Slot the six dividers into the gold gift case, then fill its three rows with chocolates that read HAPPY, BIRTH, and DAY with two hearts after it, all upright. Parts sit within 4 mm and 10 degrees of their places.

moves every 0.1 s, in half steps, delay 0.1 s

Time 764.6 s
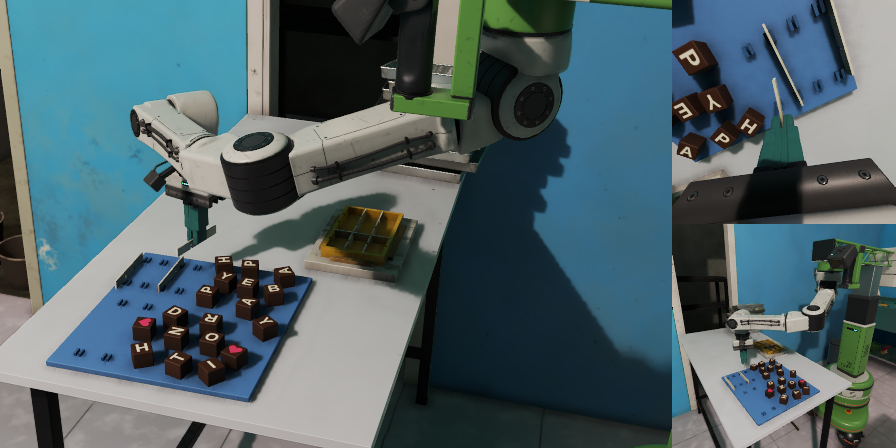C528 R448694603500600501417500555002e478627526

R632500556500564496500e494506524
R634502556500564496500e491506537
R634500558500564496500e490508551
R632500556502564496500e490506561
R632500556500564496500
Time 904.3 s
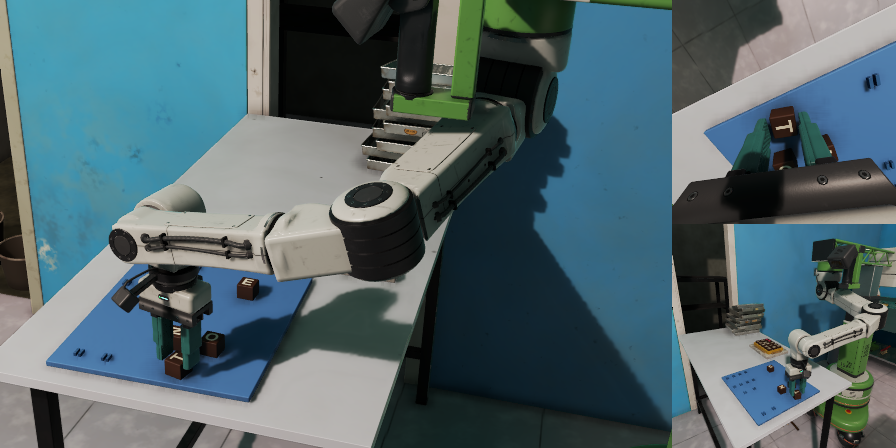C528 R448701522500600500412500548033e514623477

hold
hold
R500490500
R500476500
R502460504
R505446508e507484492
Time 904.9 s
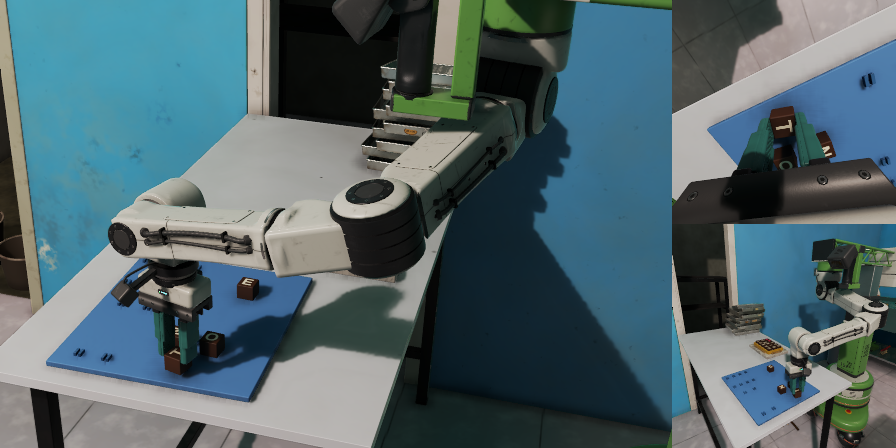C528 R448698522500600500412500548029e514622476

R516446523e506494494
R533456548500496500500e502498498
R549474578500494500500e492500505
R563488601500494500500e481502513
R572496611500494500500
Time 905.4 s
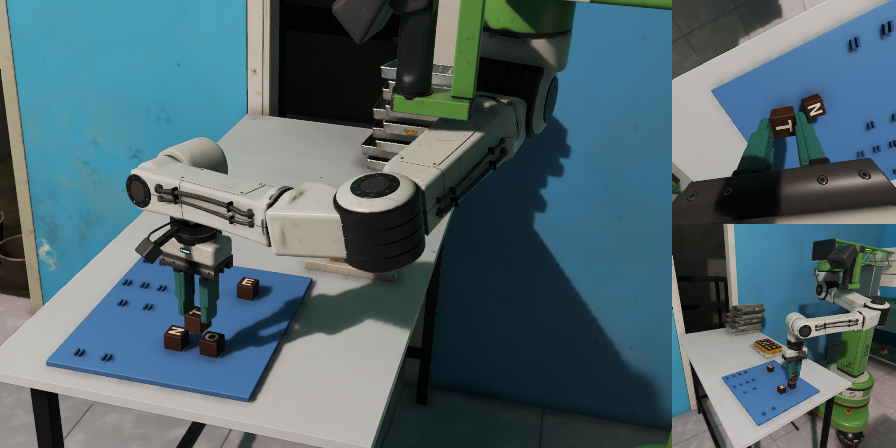C528 R456688534499600500411500546029e515620476

R576500616500494500500
R574500616500494498500
R576500618500492498500
R574500616500492500500e437520564
R576500618502494500500e428502575
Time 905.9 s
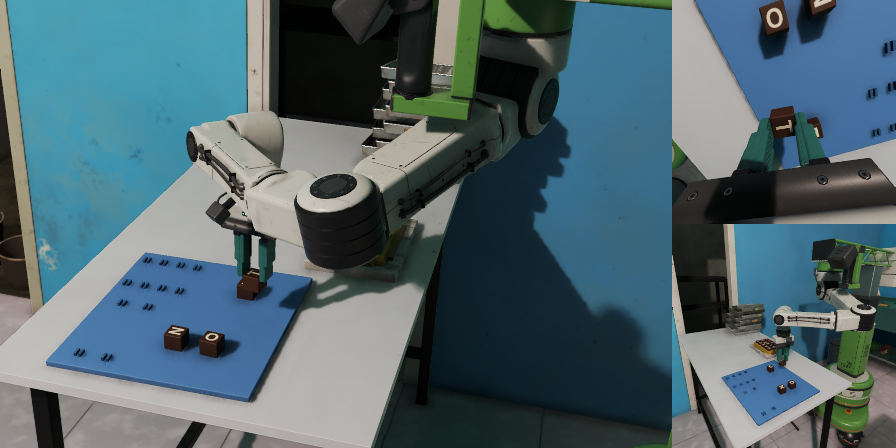C528 R475688565500600500408500540029e504624485

R574500616500494498500e425506589
R574498616500492498500e428520603
R574500616500492500500e436530616
R576500616502492500500e443528626
R576500616500492500500
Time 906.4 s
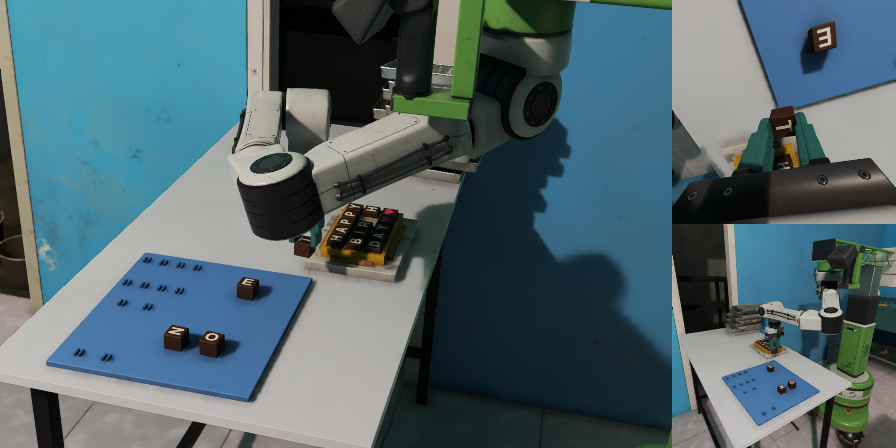C528 R494688595500600500406500534029e485628510

R574498616500492498500
R574498616502494500500
R574500616502494500500
R570502609500494500500e500516644
R561508595500494500500e509512623
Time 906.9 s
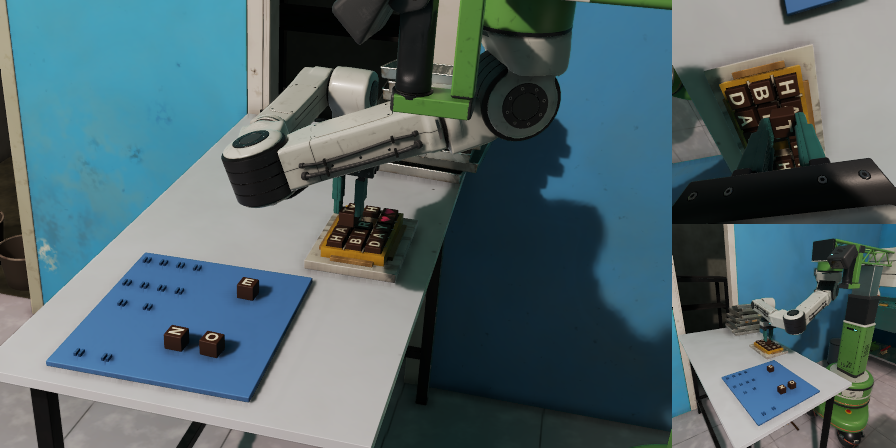C528 R514688625500600500404500528029e476635548

R547510572502496500500e512510587
R527512542
R511508519
hold
hold
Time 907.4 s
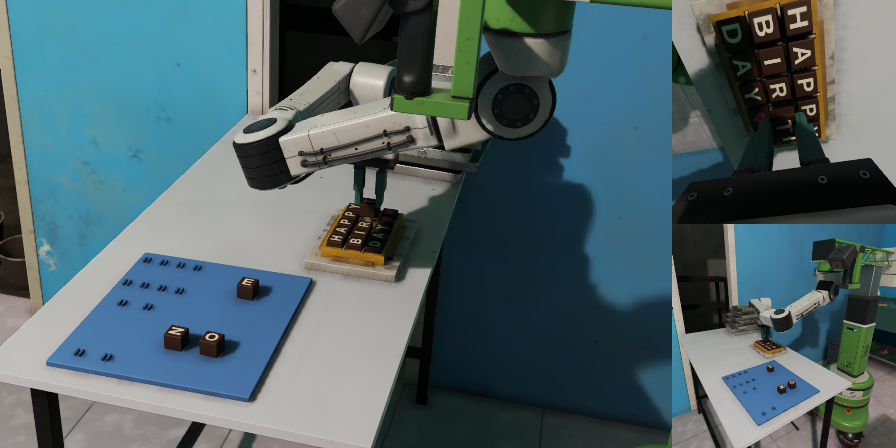C528 R522690639500600500403500526029e478638569

hold
R500508498
R500516498
R500524498500498500500
R500526500
R502522500
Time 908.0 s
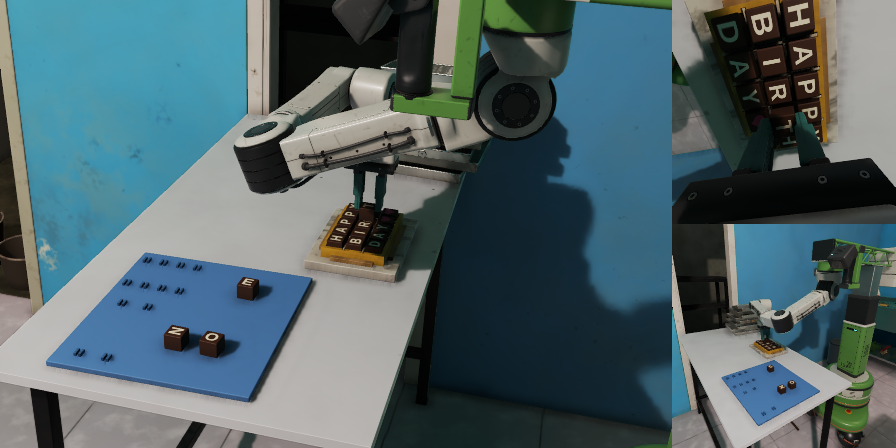C528 R522693638500600500403500525029e479639568

R500514500
R500506500
R500502500
hold
hold
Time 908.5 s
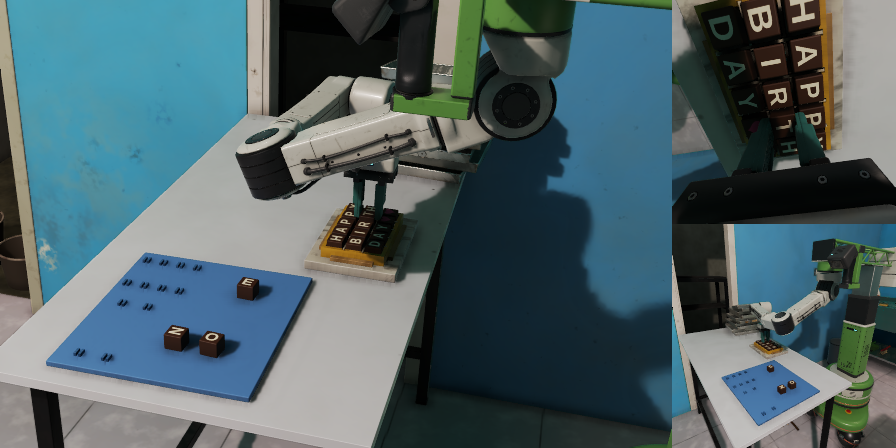C528 R522697639500600500403500525029e480641567

hold
R500498500500500500540
R500498500500500500540
R500500500500500500540
R500500500500500500540
R500500500500500500540
R500498500500500500540
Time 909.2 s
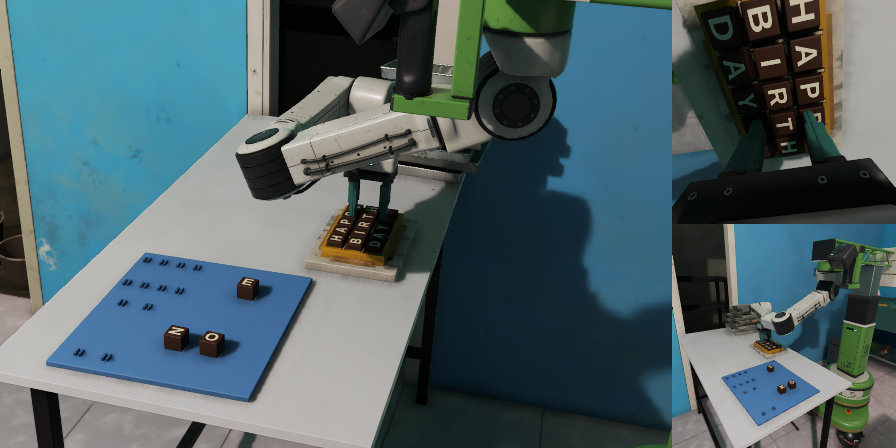C528 R522697639500600500403500525053e480641567

R502498500500500500537
hold
R500500498
hold
R500500500
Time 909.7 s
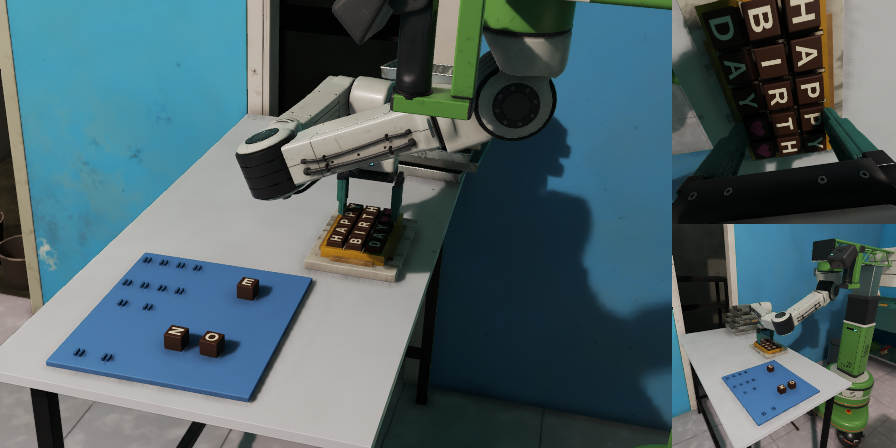C528 R522697638500600500403500525094e480641567

hold
hold
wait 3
R500494500
R500484500
R500466496
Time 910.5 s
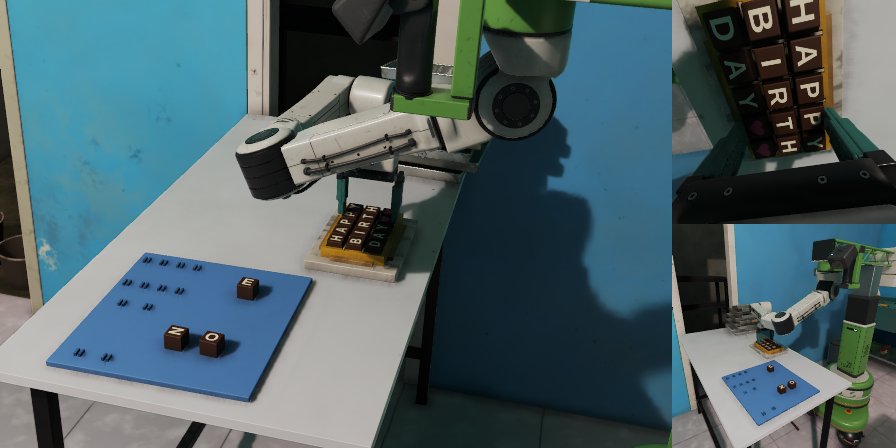C528 R522696638500600500403500525094e480641567

R499444490
R495424480e483458491
R490410469e473430482
R489408461e474414478
R491416461e478424472
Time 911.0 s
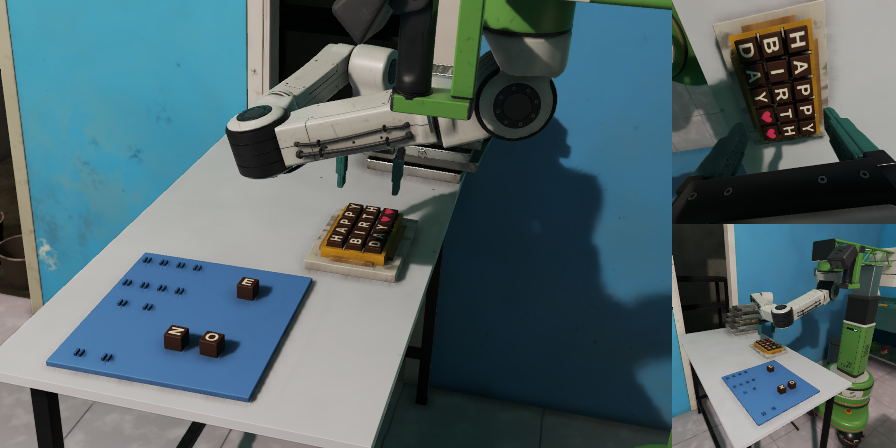C528 R521678633500600501403500525094e476632566

R494434468e484432475
R493456479e489446481
R497478490e493464487
R498492496
hold
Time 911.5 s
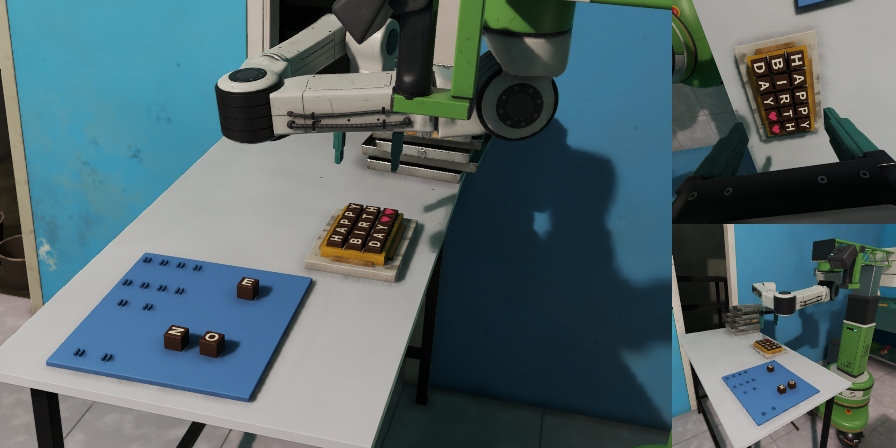C528 R519666627500600501403500525094e472616560

hold
hold
hold
hold
hold
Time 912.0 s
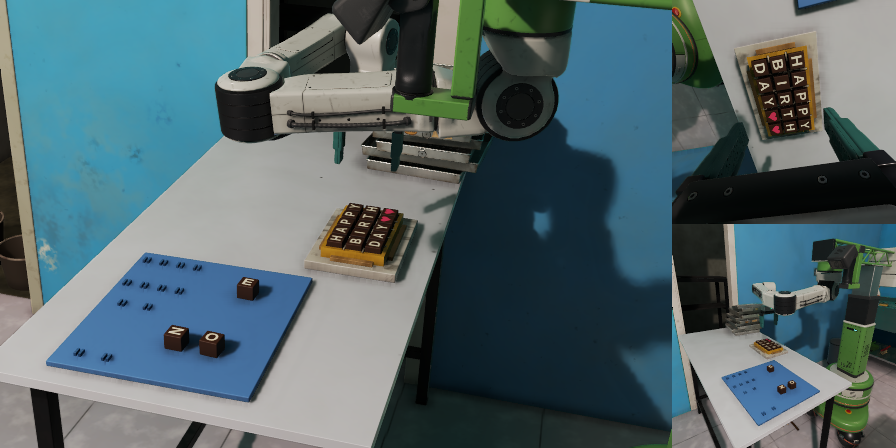C528 R519666627500600500403500525094e472615560

hold
hold
hold
hold
hold
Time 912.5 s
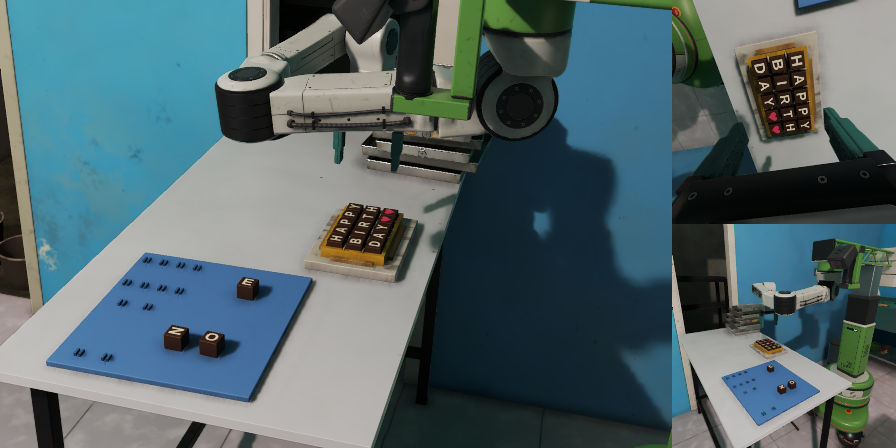C528 R519666627500600500403500525094e472615560

done
